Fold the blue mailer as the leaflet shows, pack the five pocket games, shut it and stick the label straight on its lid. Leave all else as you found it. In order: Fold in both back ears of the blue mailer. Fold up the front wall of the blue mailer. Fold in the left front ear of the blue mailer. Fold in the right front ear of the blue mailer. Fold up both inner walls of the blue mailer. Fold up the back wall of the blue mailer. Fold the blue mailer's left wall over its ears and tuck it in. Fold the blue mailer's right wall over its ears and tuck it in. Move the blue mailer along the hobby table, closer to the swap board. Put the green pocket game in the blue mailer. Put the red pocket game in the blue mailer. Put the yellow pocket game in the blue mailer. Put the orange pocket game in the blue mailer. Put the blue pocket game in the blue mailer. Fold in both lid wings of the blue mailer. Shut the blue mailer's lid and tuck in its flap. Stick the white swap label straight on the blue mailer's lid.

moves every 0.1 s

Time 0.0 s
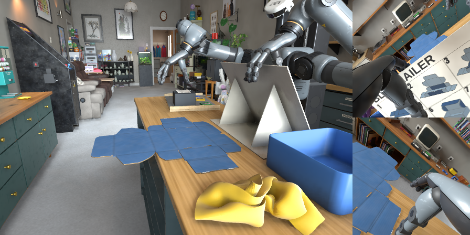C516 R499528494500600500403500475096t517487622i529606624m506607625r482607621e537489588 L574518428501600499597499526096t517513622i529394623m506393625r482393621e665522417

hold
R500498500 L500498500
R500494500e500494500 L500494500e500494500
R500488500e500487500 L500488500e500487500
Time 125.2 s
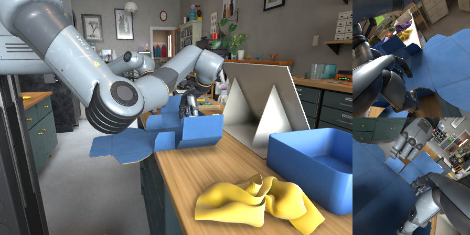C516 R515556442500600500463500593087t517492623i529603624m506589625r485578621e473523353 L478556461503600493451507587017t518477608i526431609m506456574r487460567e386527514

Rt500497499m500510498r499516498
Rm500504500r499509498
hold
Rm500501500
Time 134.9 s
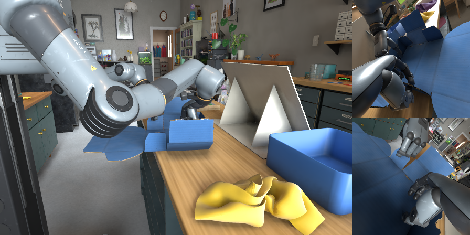C516 R515566443499600503463497593042t516518624i526576624m506575625r485576621e471525353 L479563462507600494422509562000t512463607i524451608m506455563r486457557e374531503

R500500499 Lt507484490i499514489
R498501496500503500500 Lt502495498i500505497
R496501493500506500500 Lt500501500i500499500
R495501491500507500500 Lt500502500
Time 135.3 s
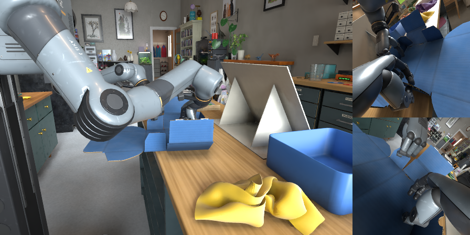C516 R514566441499600503469497595042t516518624i526576624m506575625r485576621e469526351 L479563462507600494422509562000t512463607i524451608m506455563r486457557e374531503

R495501491500507500500 L500501500500502500500t500503500i500497501
R495502491500507500500 L500501500500507500500t500503500i500497501
R495503492500507500500 L500500501500513500500t502506500i501491500m500500502r500501502
R497506496 L500500502500516500500t503510500i501487500m500500505r500501505e514495516
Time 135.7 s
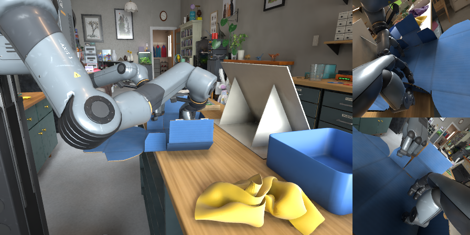C516 R512567437500600503479497598042t516518624i526576624m506575625r485576621e463528346 L479563462506600494432509573002t513468607i525445608m506455564r487458558e376530507

R500508499 L501499501500516500500t503510501i501486500m500502509r500501505
R500509500 L501499500500516501500t503505500m500503506r500501505
R500509500 L500500501500516501500m500500504r500501505
R500512499500500501500 L500501501500516500500m500500505r500501504
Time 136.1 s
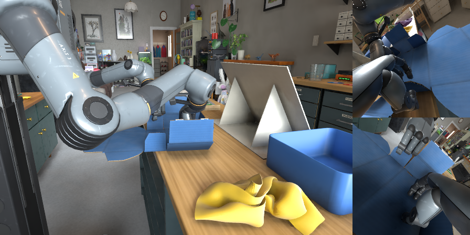C516 R512569437500600503479497598042t517517623i526576624m506575625r485576621e463529346 L478563462504600493452509587014t516475608i526433609m506457571r487459564e383527514

R500515499 L501501501499516500500t501499500m500499505r500501503
L502501501499516501500m500499506
L503501502500514501500m500498505r500500501
L503502501500508501500m500499504
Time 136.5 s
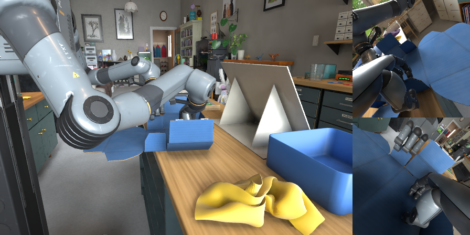C516 R512569437500600502479498598042t517517623i526576624m506575625r485576621e463529346 L478563463503600491472509596014t517474608i526433609m506456577r487460566e390525518

hold
Rt500501501 L502502501
Lm500500501
Lt501497500i500503500m500500499
Rt501501501 Lt500495500i499505500m500501498
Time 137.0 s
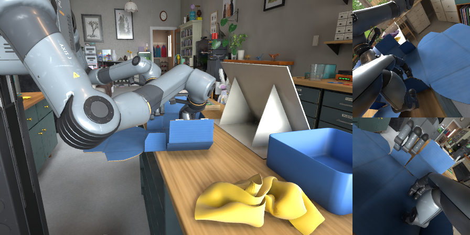C516 R512569437501600502479499598042t517517623i526576624m506575625r485576621e464529346 L478563463503600491473509596013t517474608i526433609m506456578r487460567e391525518

Lm500501498
Li500505500
Li499505500m500500499
Lt500499500i500500501
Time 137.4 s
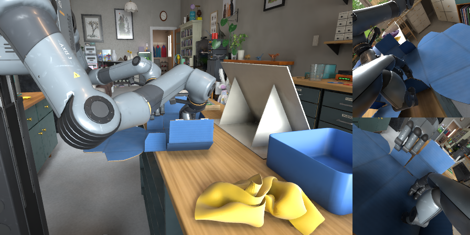C516 R512569437501600502479499598042t517517624i526576624m506575625r485576621e464529346 L478563463502600491472509596005t517469608i525439609m506457575r487460567e391525518

Lt500498500i500499500
Lt500497500
Lt500496500
Lt500496500
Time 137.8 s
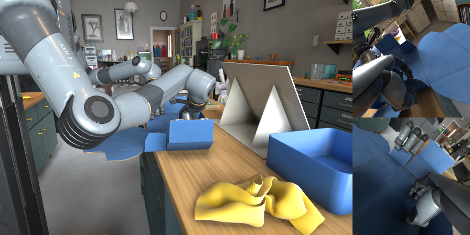C516 R512569437501600502479499598042t517517624i526576624m506575625r485576621e464529346 L478563463502600491472509596003t517467608i525438609m506456574r487460567e391525518

Rt500502501 Lt500496500
Lt500497500
Lt500497500
Lt500497500
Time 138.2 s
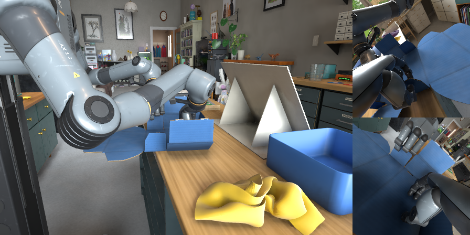C516 R512569437501600502479499598041t517518624i526576624m506575625r485576621e464529346 L478563463502600491472509596000t517462608i525438609m506456574r487460567e391525518

Lt500497500
Lt500497500
Lt500501499i500501499
Lt501495496i499508496m500500499r500500499
